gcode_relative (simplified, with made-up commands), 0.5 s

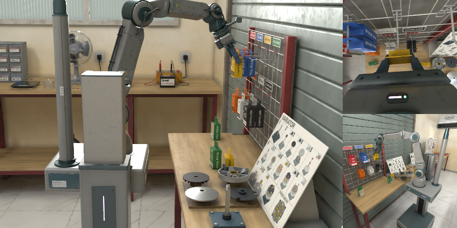R 314 -493 441, 6 -51 -86, -99 -10 -1, 53. Base. Camera -1588 -234 674, 97 1 -24, 1 -100 1

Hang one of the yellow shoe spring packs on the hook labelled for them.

G91 G1 X0.8 Y-4.0 Z-0.5 A0.0 B0.0 C-0.8 S50.8
